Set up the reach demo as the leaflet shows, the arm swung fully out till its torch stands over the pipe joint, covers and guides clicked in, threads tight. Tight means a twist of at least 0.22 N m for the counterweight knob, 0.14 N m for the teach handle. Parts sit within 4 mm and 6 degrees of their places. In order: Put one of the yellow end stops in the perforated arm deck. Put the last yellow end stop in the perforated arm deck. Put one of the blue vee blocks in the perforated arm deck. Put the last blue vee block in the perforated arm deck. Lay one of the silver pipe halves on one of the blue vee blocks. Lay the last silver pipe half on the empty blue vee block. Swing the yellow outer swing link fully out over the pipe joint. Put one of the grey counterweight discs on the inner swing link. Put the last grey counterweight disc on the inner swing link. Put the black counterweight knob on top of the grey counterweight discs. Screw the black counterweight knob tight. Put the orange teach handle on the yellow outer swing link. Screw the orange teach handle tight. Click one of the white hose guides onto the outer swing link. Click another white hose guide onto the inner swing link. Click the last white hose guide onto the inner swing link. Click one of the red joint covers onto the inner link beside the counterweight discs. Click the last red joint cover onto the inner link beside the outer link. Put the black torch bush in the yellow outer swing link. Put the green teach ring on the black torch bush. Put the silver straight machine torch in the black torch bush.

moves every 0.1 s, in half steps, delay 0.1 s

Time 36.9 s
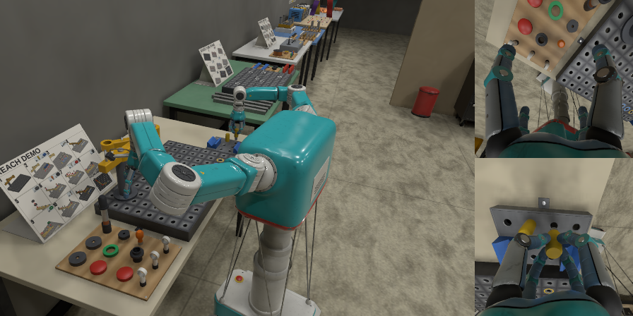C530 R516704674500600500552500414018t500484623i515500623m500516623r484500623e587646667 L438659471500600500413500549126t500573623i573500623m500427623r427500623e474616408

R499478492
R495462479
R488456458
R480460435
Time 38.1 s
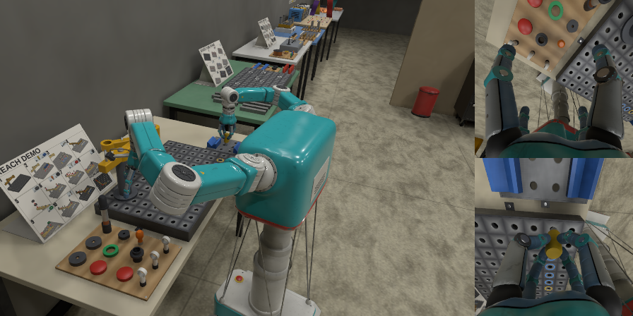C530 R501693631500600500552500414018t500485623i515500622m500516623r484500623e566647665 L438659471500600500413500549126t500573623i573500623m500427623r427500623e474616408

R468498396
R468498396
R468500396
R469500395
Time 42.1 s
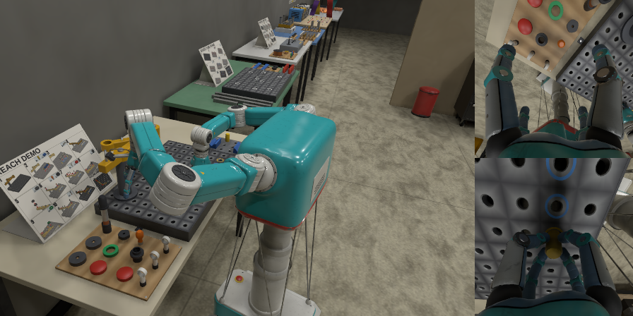C530 R475710558499600501552501415022t500482623i517500623m500518623r481500623e513659618 L438659471500600500413500549126t500573623i573500623m500427623r427500623e474616408

Rt500495500i506500500m500506500r495500500
Rt500496500m500504500
Rt500497500m500503500
R501492498t500496500i504500500m500504500r496500500
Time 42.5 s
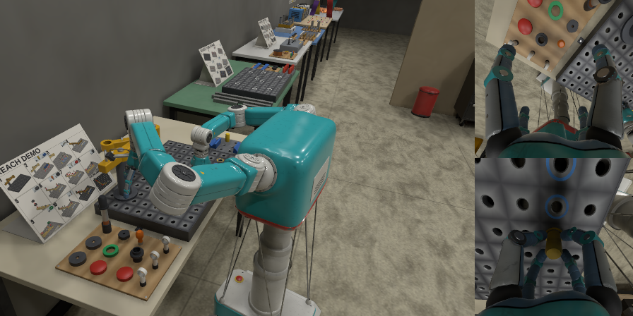C530 R475710558499600501552501415032t500477623i523500623m500523623r477500623e513659618 L438659471500600500413500549126t500573623i573500623m500427623r427500623e474616408

R501476498
R502460504
R505456521502502501500
R510460544
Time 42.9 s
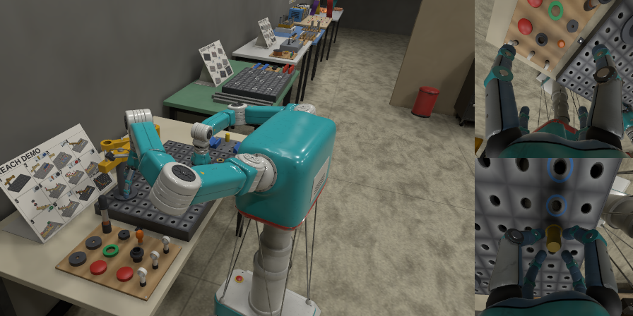C530 R475705559499600501552501415039t500474623i526500623m500526623r474500623e513657619 L438659470500600500413500549126t500573623i573500623m500427623r427500623e474616408

R517470573500506500500i501500500
R521480595498510499500
R523486607500512500500
R523488609500514500500
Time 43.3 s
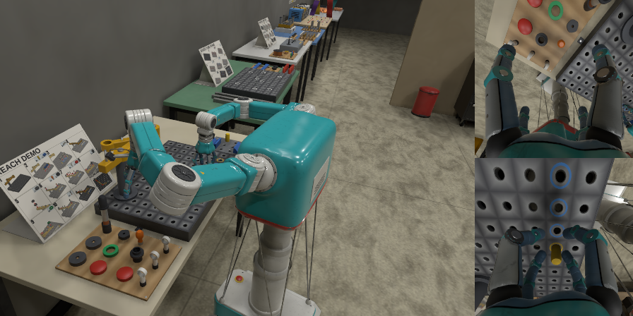C530 R479700576499600501547501412039t500474623i527500623m500527623r474500623e519654631 L438659471500600500413500549126t500573623i573500623m500427623r427500623e474616408

R524490608500514500500
R524492608500514500500
R524492608500514500500
R524492608501512498500
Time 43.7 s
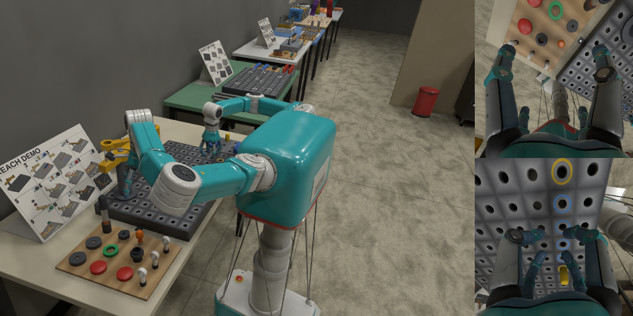C530 R485699599499600501538501407039t500474623i527500623m500527623r474500623e533653648 L438659471500600500413500549126t500573623i573500623m500427623r427500623e474616408

R523492609500512500500
R523494609500514500500
R524496608500514500500
R524496608501514498500
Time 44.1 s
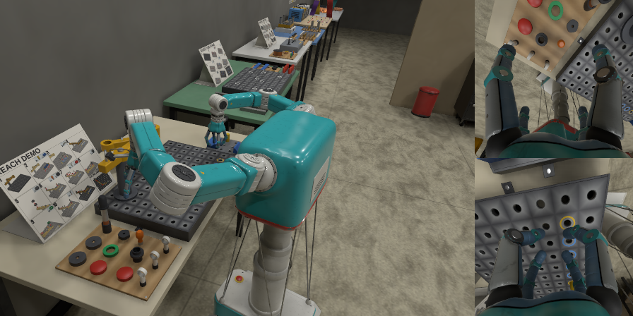C530 R490698623499600500528501404039t500474623i527500623m500527623r474500623e549651659 L438659471500600500413500549126t500573623i573500623m500427623r427500623e474616408

R524496608500514500500
R524496608500514500500
R524498608500512500500
R524498608500512500500
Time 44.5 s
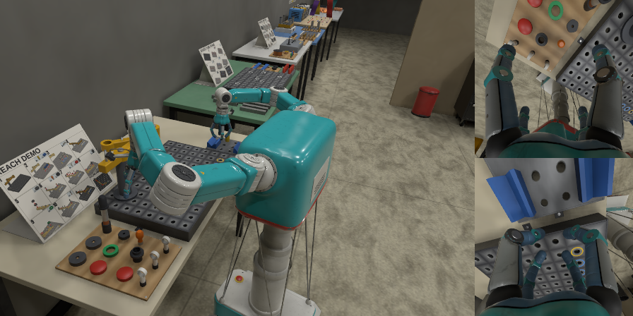C530 R495697646499600500518500402039t500474623i527500623m500527623r474500623e563649664 L439659471500600500413500549126t500573623i573500623m500427623r427500623e474616408

R524500605501514498500
R523502599501514498500
R520502585500514500500
R518504572500512500500
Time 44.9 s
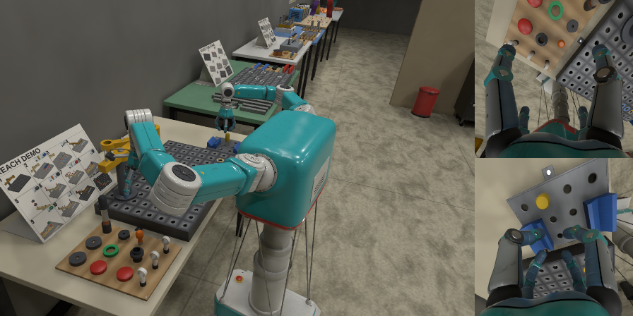C530 R500698668500600500509500400039t500474623i527500623m500527623r474500623e571647666 L438659471500600500413500549126t500573623i573500623m500427623r427500623e474616408

R513506551502508501500
R509508536502506501500
R505504518
hold
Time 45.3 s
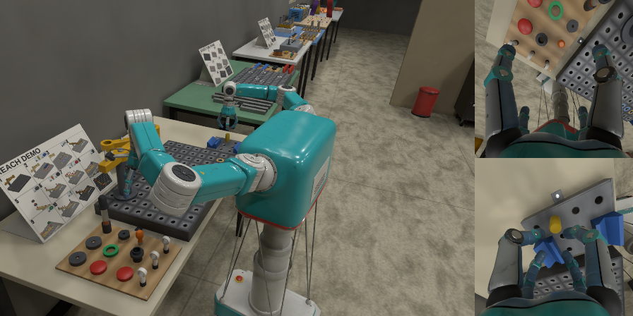C530 R502700678499600500503500400039t500474623i527500623m500527623r474500623e573647667 L438659471500600500413500549126t500573623i573500623m500427623r427500623e474616408

hold
R501496498
hold
R503506500
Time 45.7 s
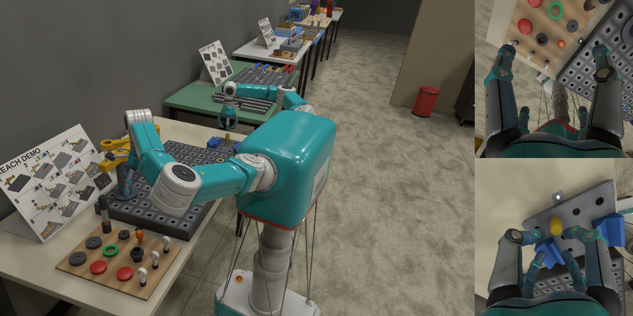C530 R502700678499600500503500400039t500474623i527500623m500527623r474500623e573647667 L438659471500600500413500549126t500573623i573500623m500427623r427500623e474616408

R508524499
R508540499500500497500
R507550500
R504548498
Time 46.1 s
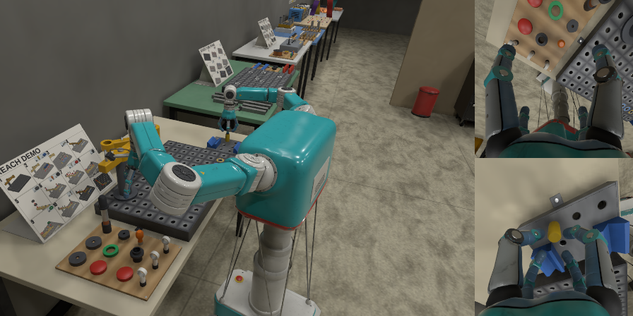C530 R503707678501600500503500400039t500474623i527500623m500527623r474500623e574649667 L439659471500600500413500549126t500573623i573500623m500427623r427500623e474616408

R501536498
R503520500
R503506500
R501498498
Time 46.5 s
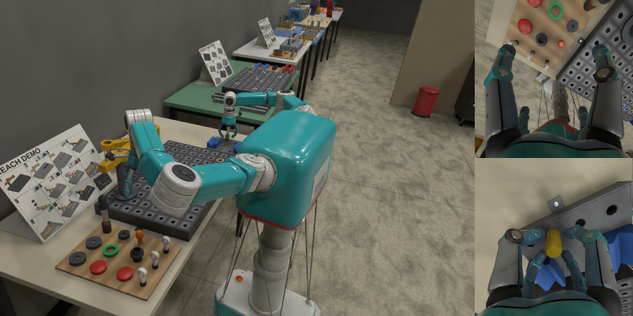C530 R504714678501600500503500400039t500474623i527500623m500527623r474500623e574653666 L438659471500600500413500549126t500573623i573500623m500427623r427500623e474616408

hold
hold
R500494500t500504500i496500500m500495500r505500500
R500494503
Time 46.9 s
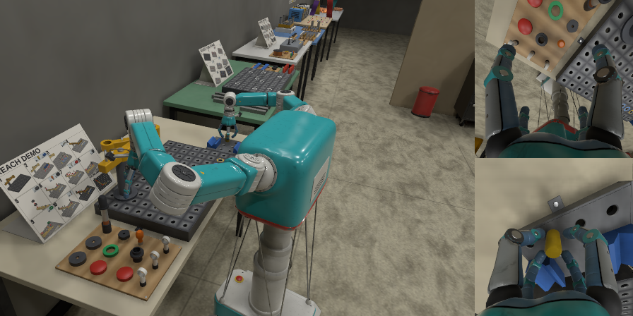C530 R504714678501600500503500400039t500474623i527500623m500526623r474500623e574653666 L438659471500600500413500549126t500573623i573500623m500427623r427500623e474616408

Rt500504500i496500500
Rt500504500i496500500m500495500r505500500
Rt500504500i496500500m500495500r505500500
Rt500504500i496500500m500495500r505500500
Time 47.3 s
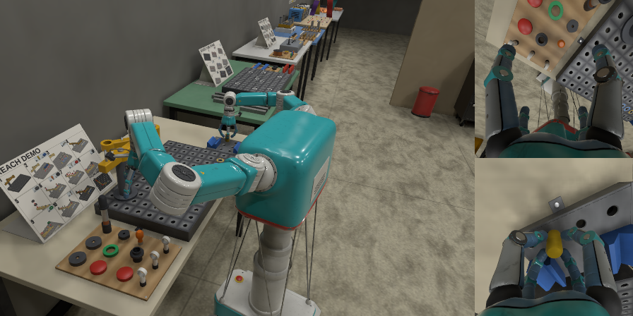C530 R504714679501600500503500400028t500479623i522500623m500521623r479500623e574653666 L438659471500600500413500549126t500573623i573500623m500427623r427500623e474616408

R501496498t500504500i496500500m500495500r505500500
Rt500504500i496500500m500499500r505500500
Rt500504500i496500500r500500499
Rt500499500i495500500r500500499
Rt500504498i495500498m500492497r508500497
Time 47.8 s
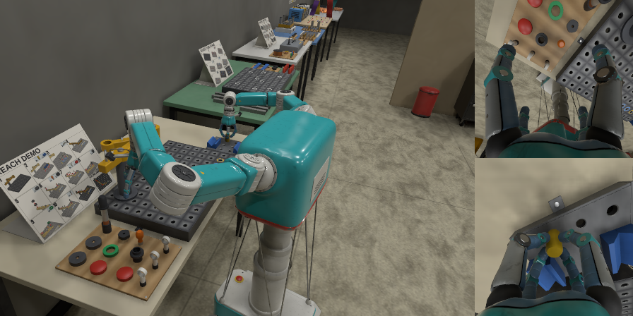C530 R504714678501600500503500400022t500484624i518500623m500519624r482500624e574653666 L438659471500600500413500549126t500573623i573500623m500427623r427500623e474616408

Rt500510495i487500493m500483492r518500492
Rt500513494i484500491m500480490r520500490
Ri484500491
R501494498t500511494
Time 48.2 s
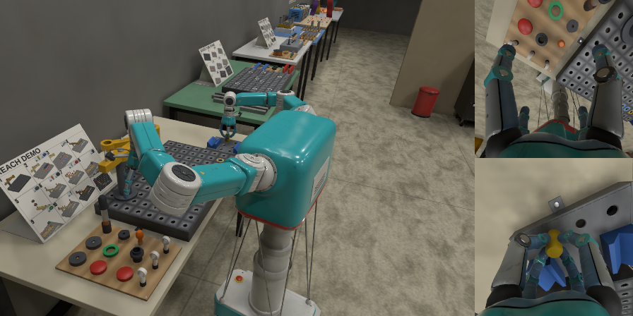C530 R504714678501600500503500400018t500485623i516500623m500516623r484500623e574653666 L438659471500600500413500549126t500573623i573500623m500427623r427500623e474616408

R500486500m500483491
R500476500
R502464501
R501456498
R501458498t500513493i482500490m500480489r520500489
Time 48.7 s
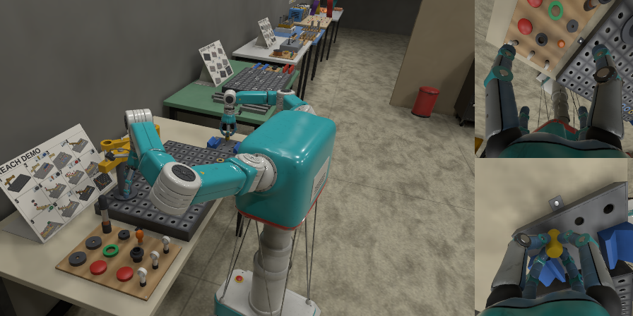C530 R504710678501600500503500400018t500485623i516500623m500516623r484500623e574652666 L438659471500600500413500549126t500573623i573500623m500427623r427500623e474616408

R501464498t500514492i480500488m500478487r523500487
R500476500t500516491i478500486m499476485r525500485
hold
Ri478500487m499476486
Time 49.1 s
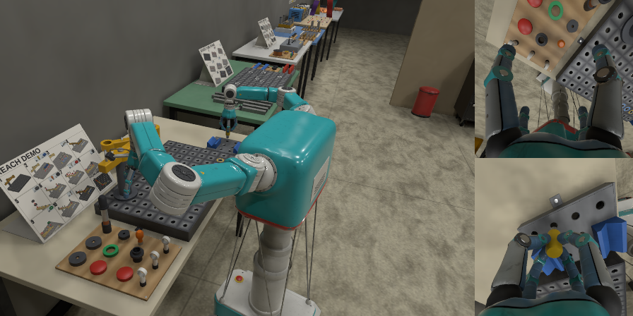C530 R504704678501600500503500400018t500485622i516500622m500516623r484500623e574649667 L438659471500600500413500549126t500573623i573500623m500427623r427500623e474616408

R503496500m499476486
R502494497
R500488486
R496480470
R493476451
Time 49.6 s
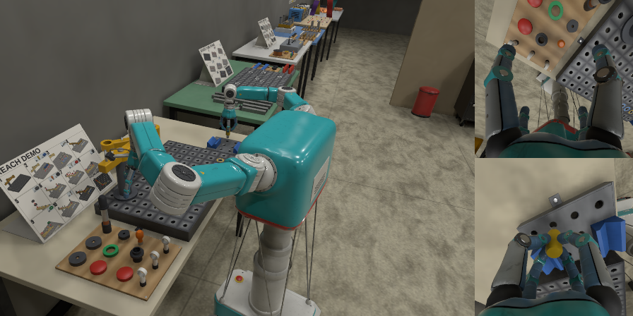C530 R504703677501600500502500400018t500485622i516500622m500516623r484500623e574649667 L438659471500600500413500549126t500573623i573500623m500427623r427500623e474616408

R493478434499500502500
R490480417
R490482407
R486484402499500502500
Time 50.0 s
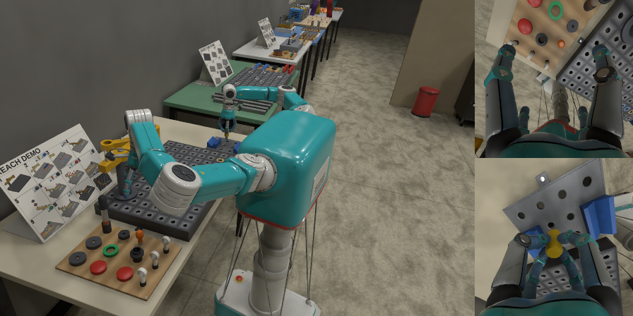C530 R502700664500600500503500400018t500485622i516500622m500516623r484500623e573648667 L439659471500600500413500549126t500573623i573500623m500427623r427500623e474616408

R487486400
R487486400499500502500
R487490400
R488494406
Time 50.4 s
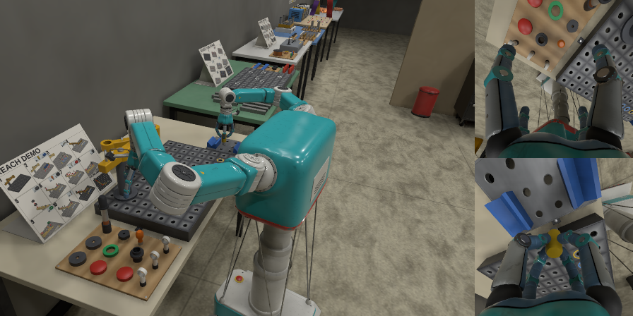C530 R499698643499600500502500400018t500485622i516500622m500516623r484500623e567649665 L438659471500600500413500549126t500573623i573500623m500427623r427500623e474616408

R491496413m499477486
R491498425499500502500m499477486
R492500438m499477486
R495504455m499477486
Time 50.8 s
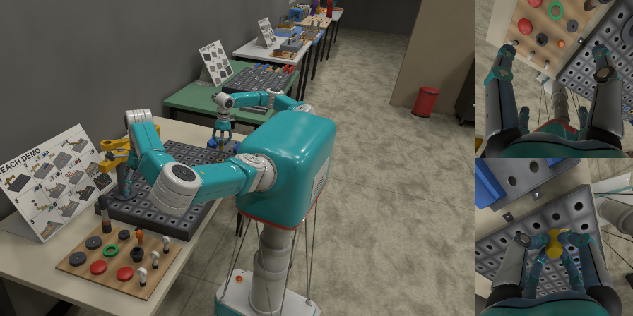C530 R496698624498600500502500400018t500485622i516500622m500516623r484500623e557652662 L438659471500600500413500549126t500573623i573500623m500427623r427500623e474616408

R497506469m499477486
R500502483m499477486
Rm499477486
Rm498477486
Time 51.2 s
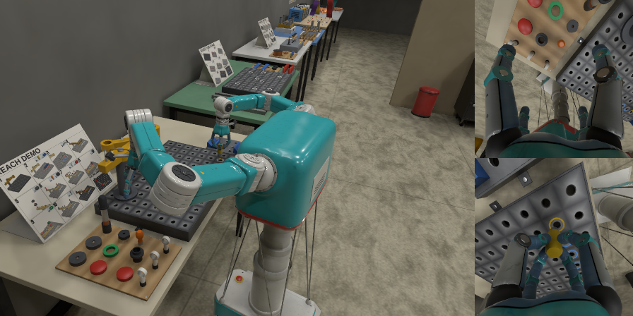C530 R495700617498600499502499400018t500485622i516500622m500516623r484500623e553653660 L438659471500600500413500549126t500573623i573500623m500427623r427500623e474616408

Rm498477486
R503498500m498477486r524500486
R506510499m498477486
R510522497m498477486
R507526497m498477486
